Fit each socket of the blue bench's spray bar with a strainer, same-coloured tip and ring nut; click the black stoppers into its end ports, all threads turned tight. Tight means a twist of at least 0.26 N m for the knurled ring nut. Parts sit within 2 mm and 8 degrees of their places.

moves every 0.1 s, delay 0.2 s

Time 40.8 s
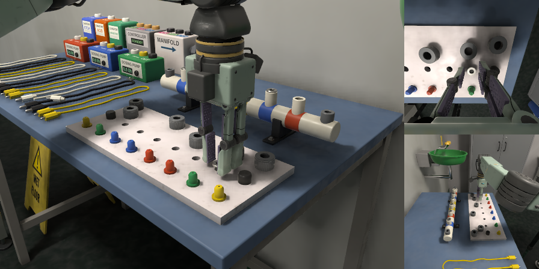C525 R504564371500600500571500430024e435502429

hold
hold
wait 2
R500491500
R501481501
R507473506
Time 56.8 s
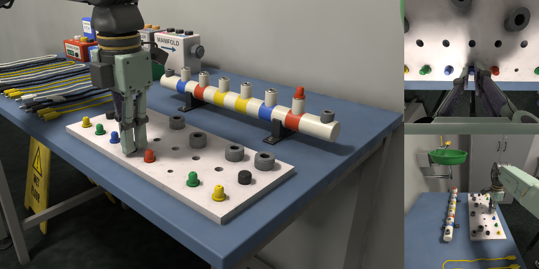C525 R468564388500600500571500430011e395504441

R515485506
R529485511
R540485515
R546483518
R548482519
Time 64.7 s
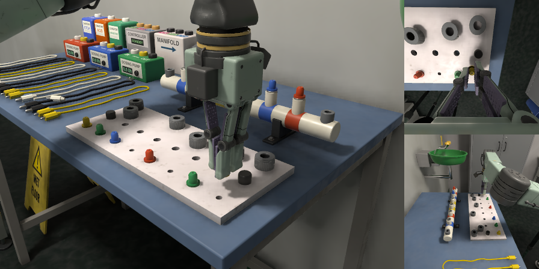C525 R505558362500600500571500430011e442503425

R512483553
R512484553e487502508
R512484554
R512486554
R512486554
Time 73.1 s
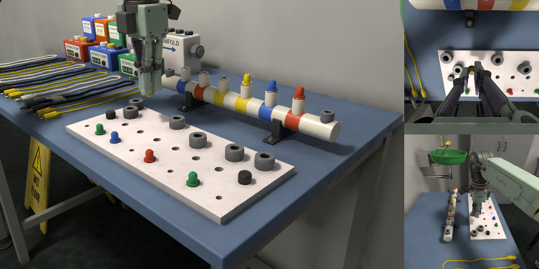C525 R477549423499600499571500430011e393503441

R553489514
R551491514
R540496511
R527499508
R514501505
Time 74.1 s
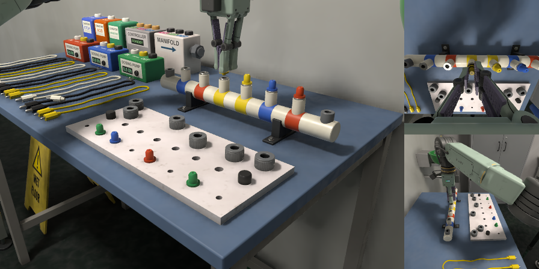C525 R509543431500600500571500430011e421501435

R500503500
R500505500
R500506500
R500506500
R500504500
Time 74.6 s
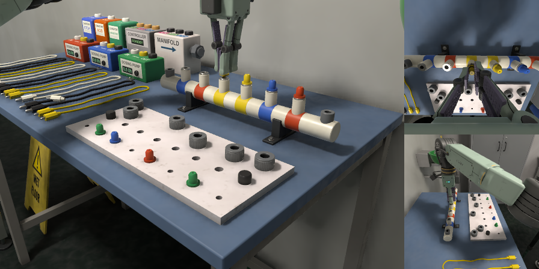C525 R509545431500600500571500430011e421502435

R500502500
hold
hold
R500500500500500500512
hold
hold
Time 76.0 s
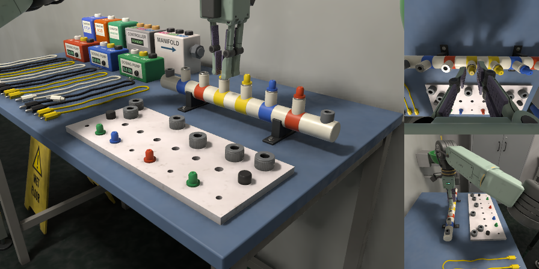C525 R509545431500600500571500430023e421502436

R485493475
R478501465
R476508460e481502506
R473513457
R475515458
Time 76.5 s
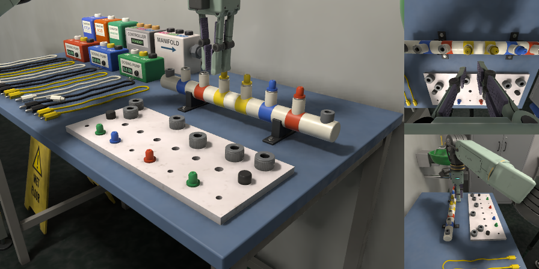C525 R501542418500600501571500430023e414499437

R474516457
R474517457
R475518459
R476518459
R475518459
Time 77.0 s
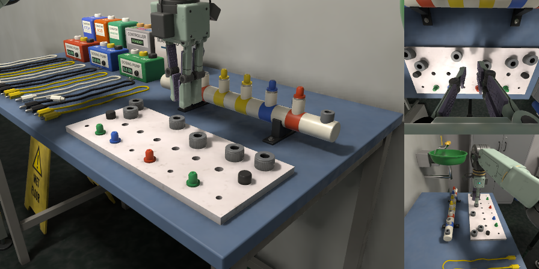C525 R489550399500600501571500430023e409500438

R477516463e500503501
R482513470
R489508480
R495504490
R498501497
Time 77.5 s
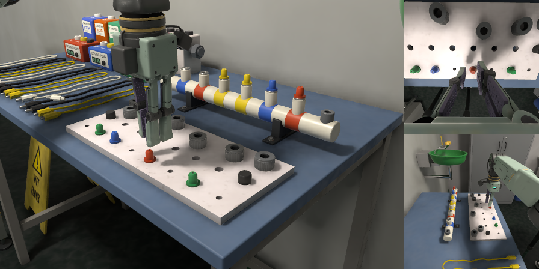C525 R478558381500600501571500430023e408500438

hold
hold
R500508500
R500515500
R500516500
R500511500
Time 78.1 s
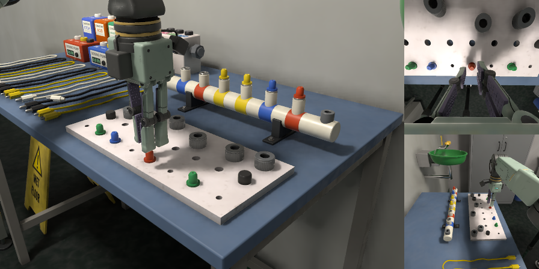C525 R477560379500600500571500430023e408501439

R500506500
hold
hold
R500499500500500500486
hold
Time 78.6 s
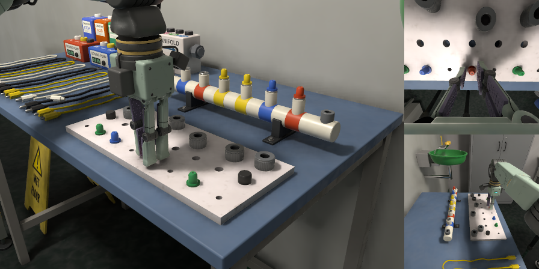C525 R477564379500600500571500430023e409502439

R500500500
hold
hold
hold
hold
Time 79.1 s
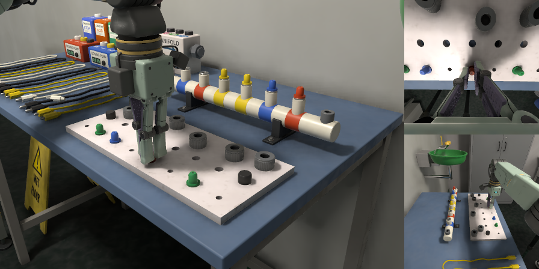C525 R477564379500600500571500430011e409502439

hold
R500494500
R501489502
R505485515
R510485530
R514484541
R516483546
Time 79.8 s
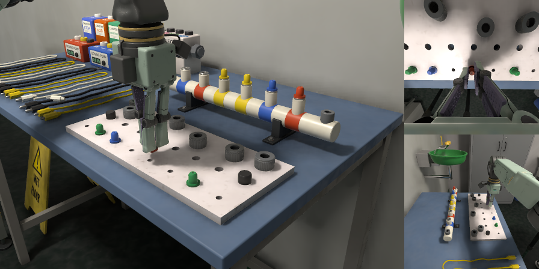C525 R479559385500600500571500430011e406501439

R517483548
R517483549e497504502
R516484549
R517484551
R517485550
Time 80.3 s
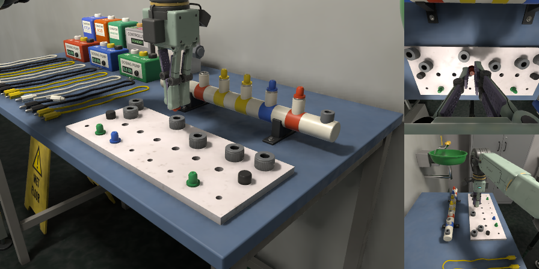C525 R488550410500600499571500430011e404502440

R518486549
R518488549
R517491547
R513496537
R509499525
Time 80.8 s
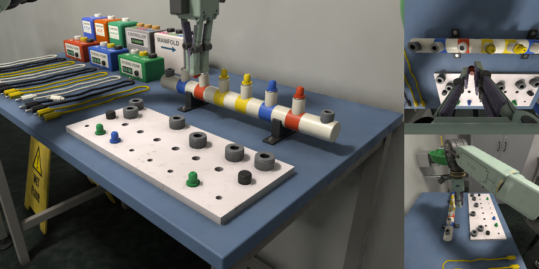C525 R496544433499600499571500430011e407502439

R505501513
hold
hold
hold
hold
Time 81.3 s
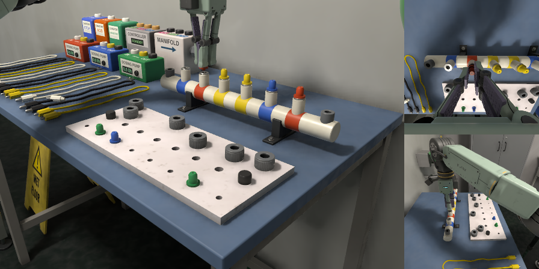C525 R499543442500600500571500430011e411502439

R500501500
R500502500
R500504500
R501506499
R500506499
R500505500
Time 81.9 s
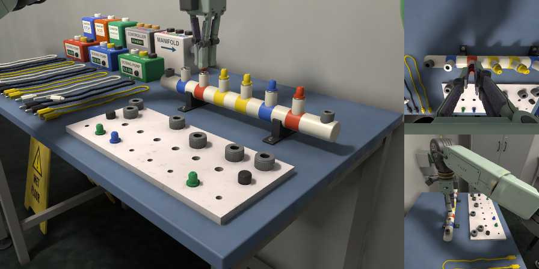C525 R499544442500600500571500430011e411503439

hold
hold
R500500500500500500512
hold
hold
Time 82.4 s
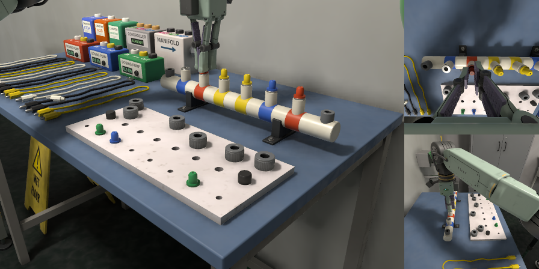C525 R499546442500600500571500430011e411504439

hold
hold
hold
R500492500
R498485498
R489488486
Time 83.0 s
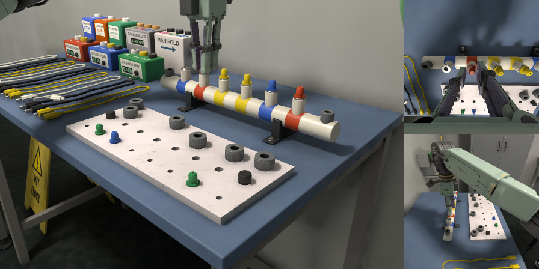C525 R499546442500600500571500430023e411504439

R477499473
R468509464
R464513459
R463516457e467507505
R462518456
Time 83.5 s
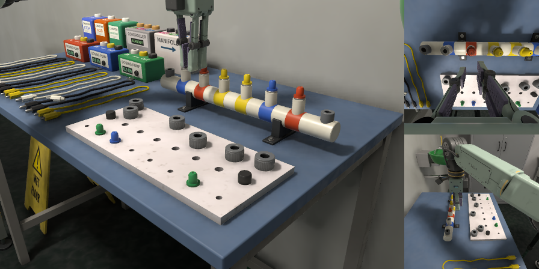C525 R491543432500600501571500430023e403501440

R462518457
R463518458
R463518458
R465518460
R472514468
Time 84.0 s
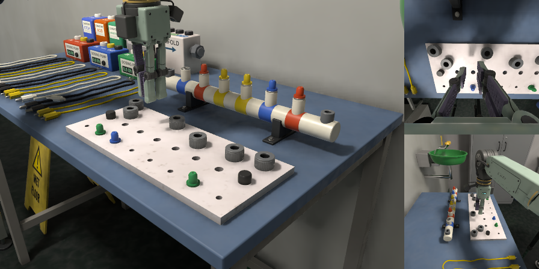C525 R472552411500600501571500430023e387503441

R481510478
R490505488
R497502495
R500500499
hold
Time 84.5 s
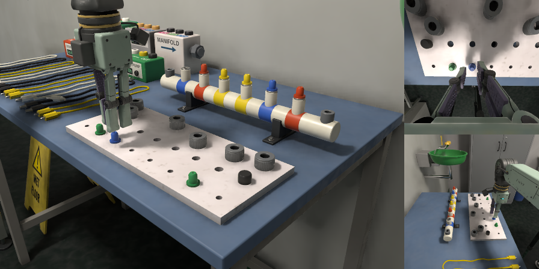C525 R459558397500600501571500430023e380504441

R500501500
R500508500e501507502
R500516499
R500516500
R500511500
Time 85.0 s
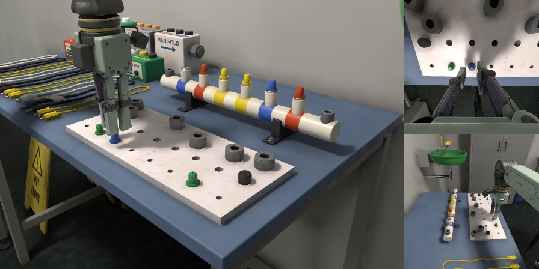C525 R459561397500600500571500430023e381506441

R500505500
hold
hold
R500500500500500500486
hold
hold
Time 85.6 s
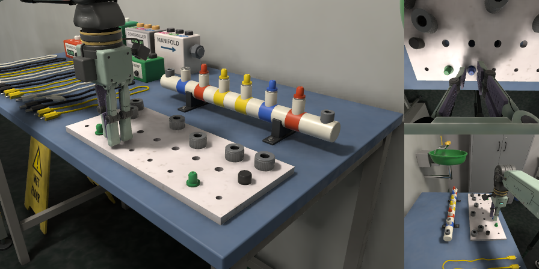C525 R459564397500600500571500430023e381507442

hold
hold
hold
hold
hold
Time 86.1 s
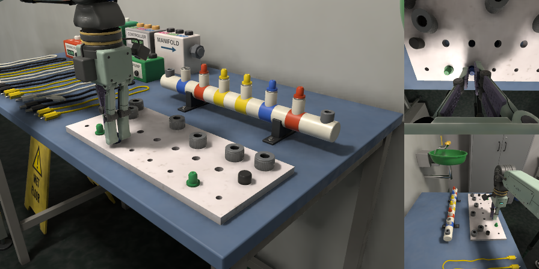C525 R459564397500600500571500430011e381507442

R500494500
R501488502
R507485513
R513486526
R519485536
R521483541
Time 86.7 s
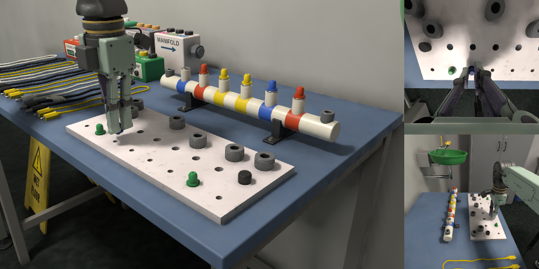C525 R461560400500600500571500430011e381506441

R523482544
R523482544
R524483544
R524483545
R524485546e520500501
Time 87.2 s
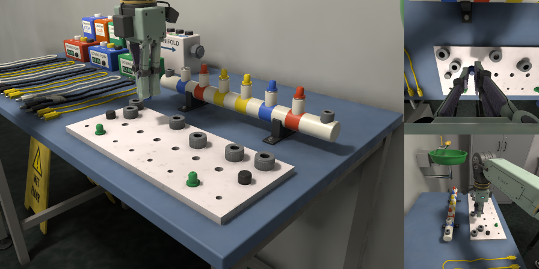C525 R472551421499600499571500430011e385505441

R523486545
R523489544
R522491540
R517496532
R512499522
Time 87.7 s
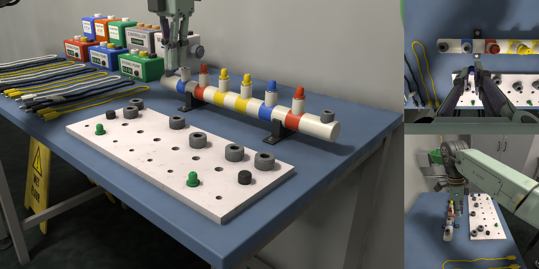C525 R486543446499600499571500430011e398504441

R506501512
hold
hold
hold
R501501500
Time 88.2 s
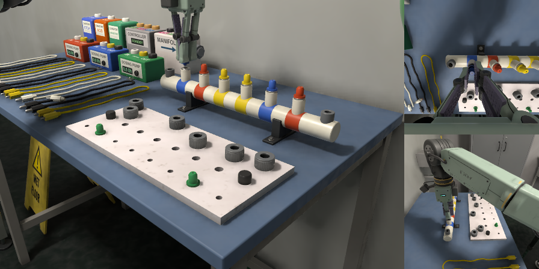C525 R489543452500600500571500430011e402504441

R501502500
R501504501
R500505500
R500506500
R500505500
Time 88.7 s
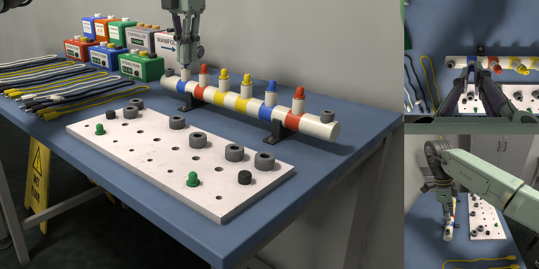C525 R489544452500600500571500430011e402504441

R500504500
hold
hold
R500500500
R500500500500500500512
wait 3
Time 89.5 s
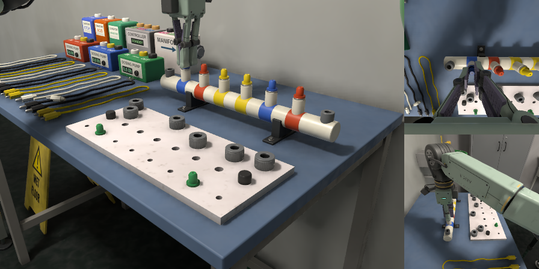C525 R489546452500600500571500430011e402505441

hold
hold
hold
hold
hold
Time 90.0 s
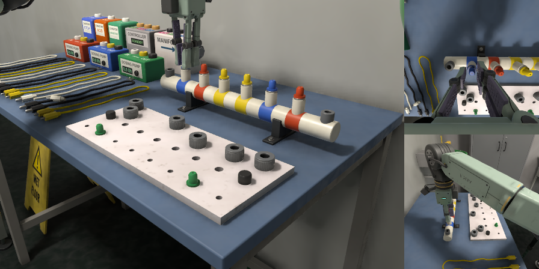C525 R489546452500600500571500430023e402505441

hold
R500491500
R499483499500499500500
R493478495500493500500
R484481491500485500519
R473493485500475500500
R464508479500467500500
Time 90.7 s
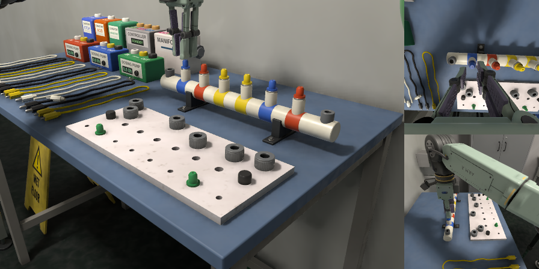C525 R487540451500600500575500434023e401502440

R462521477500463500500
R464528479500463500500
R467533481499462500500e463505497
R473532484499465500500
R481528488499470500500
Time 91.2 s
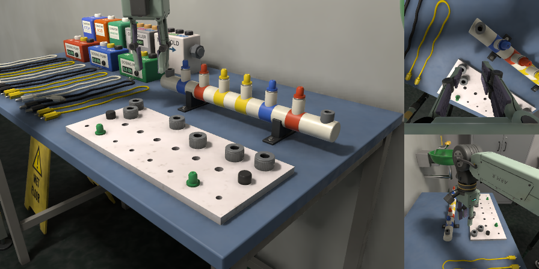C525 R468549440500600501600500494042e378500439

R488521492499478500500
R495510497499488500500
R498504499
hold
hold
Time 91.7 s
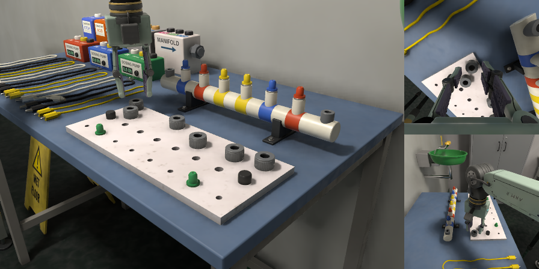C525 R462558437500600500596500527042e372501438

R500509501
R500517501
R500517500
R500512500
hold
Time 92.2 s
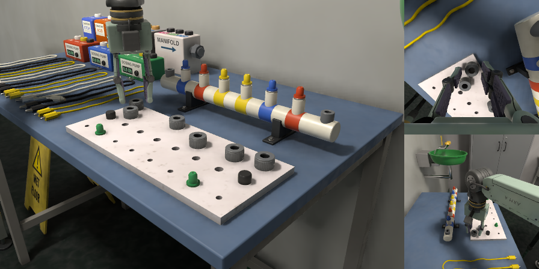C525 R462563437500600500596500527042e372503439

hold
R500500500
R500500500500500500480
hold
hold
hold
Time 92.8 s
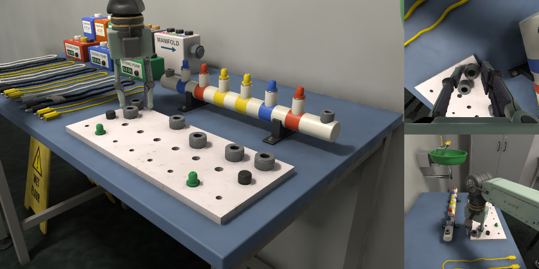C525 R462564437500600500596500527038e372503439

hold
hold
hold
hold
hold
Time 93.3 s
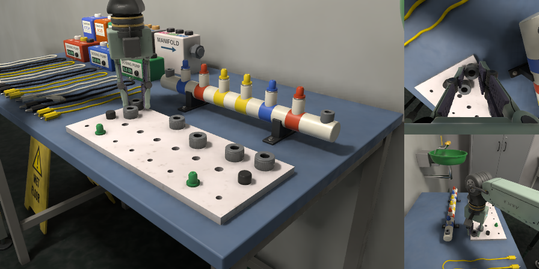C525 R462564437500600500596500527029e372503439

hold
R500496500
R502491501500498500500
R512482507500491500500
R523474513500481500500
R532466518500469500500e534492503
R536463521500460500500e539493503
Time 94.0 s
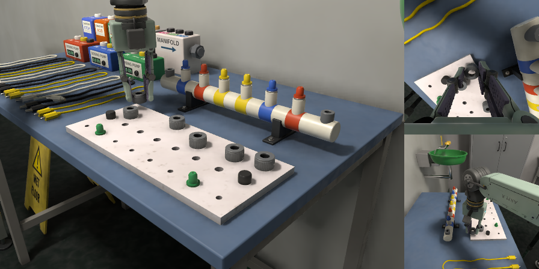C525 R465559438500600500594500535029e374501439

R538463523500455500500e543486498
R537466522501456500500e542479493
R532475518501464500500
R526488514501474500500
R515505509501485500500
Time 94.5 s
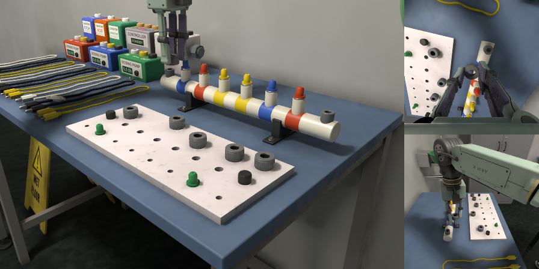C525 R484541449500600499548501588029e393494438

R505516504
R500515501
hold
hold
hold
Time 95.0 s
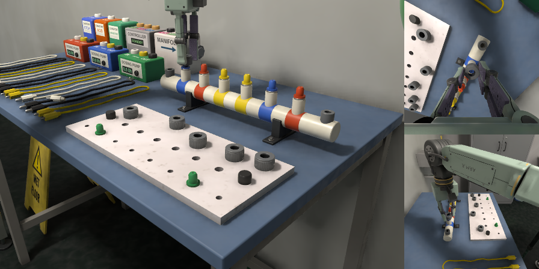C525 R489544452500600500531500595029e401494437

hold
R500505500
R500509500
R500510500
R500506500
hold
R500501500
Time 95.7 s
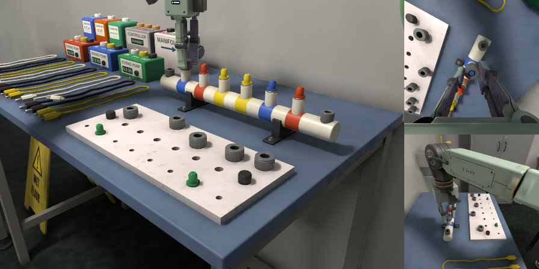C525 R489546452500600500532500595029e401495437

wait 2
R500502500
R500504500500503500500
R500504500500522500500
R500502500500543500500
R500502500500554500500
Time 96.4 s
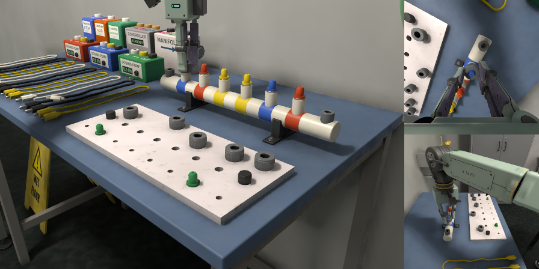C525 R489548452500600500533500595029e400495438

R500502500500557500500
R501502500500556500500
R501502500500557500500
R501502500500557500500
R501502500500557500500e502514504
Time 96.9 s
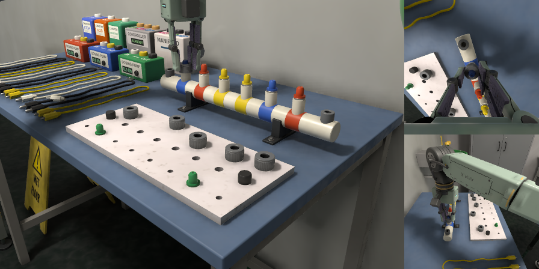C525 R489548452500600500593500536029e401500440

R501502499500557500500
R501502499500558500500
R501502499500558500500
R501502499500557500500e501502501
R501502499500558500500e499496499
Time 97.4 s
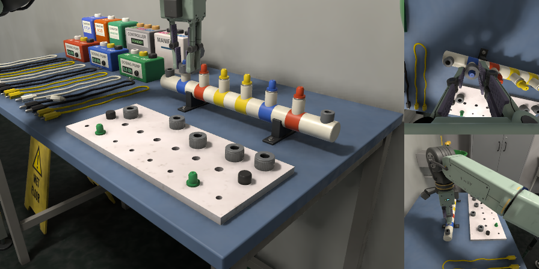C525 R489548452500600500581500441029e401506441

R501502499500557500500
R501502499500557500500
R501502499500558500500
R501502499500557500500e499496499
R501502499500556500500
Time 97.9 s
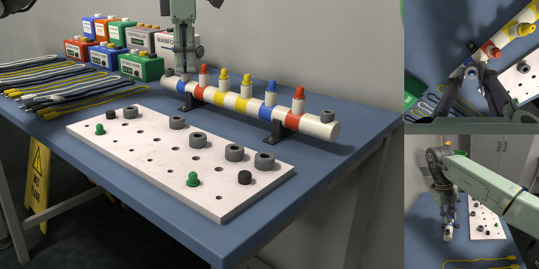C525 R489548452500600500484500401029e402508442

R501502499500556500500
R501502498500557500500
R501502498500558500500e500496499
R500502498500559500500
R500502499500558500500
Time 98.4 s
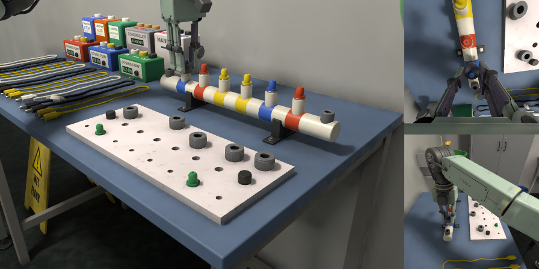C525 R489548452500600500409500459029e402507442

R500502499500557500500
R500502499500557500500e499496499
R500502499500557500500
R500502499500558500500
R500502499500553500510
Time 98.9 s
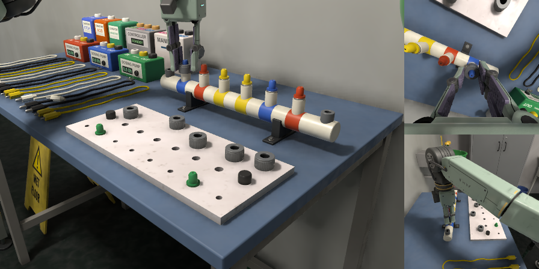C525 R489548452500600500416500555029e402507442

R500502499500535500507
R500501500500514500500
hold
hold
hold
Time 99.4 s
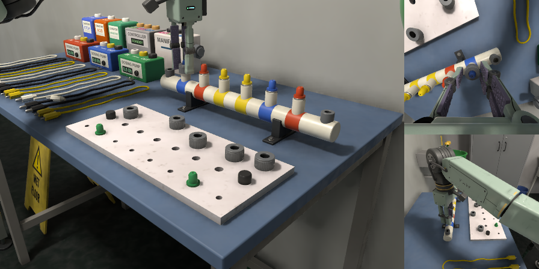C525 R489549452500600500463500593036e402509442

R500501500500496500500
R500501500500477500500
R500500500500457500500
R500499500500445500500
R500499500500444500500e497486496
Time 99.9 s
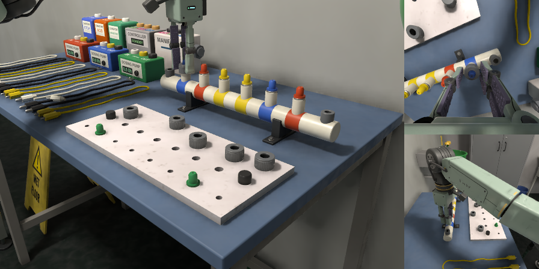C525 R489549452500600500444500583036e402508442

R500500500500442500500
R500500500500442500500
R500500500500444500500
R500500500500443500500
R500500500500443500500
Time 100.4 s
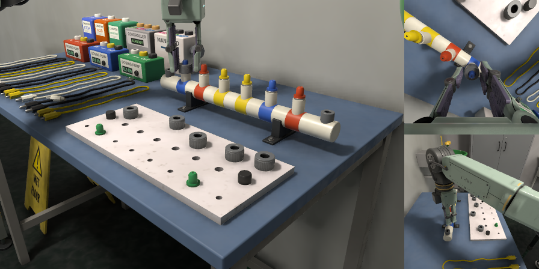C525 R489549452500600500400500498036e401502440

R500500500500443500500
R499500500500443500500
R500500500500443500500e498495498
R500500500500442500500e500502501
R500500500500443500500
